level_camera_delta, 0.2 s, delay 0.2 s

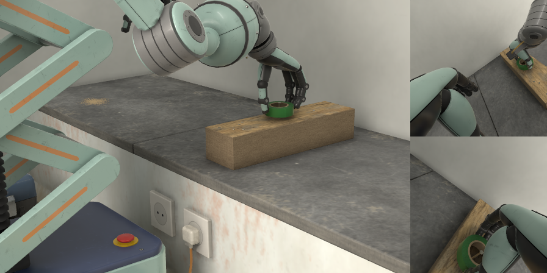R 145 359 1412, 0 100 1, 79 -1 61, 55, tips 15 11 125, 21 81 125, 4 81 126, -12 76 122. L -120 185 1436, 0 100 0, -80 0 -60, 96, tips 15 12 123, 21 -106 124, 4 -106 125, -13 -107 122. Camera 459, -1 29 96, 100 3 0

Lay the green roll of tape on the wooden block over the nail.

R500512499500500500485t500515499i500491500m500493499r500500500 L500500500
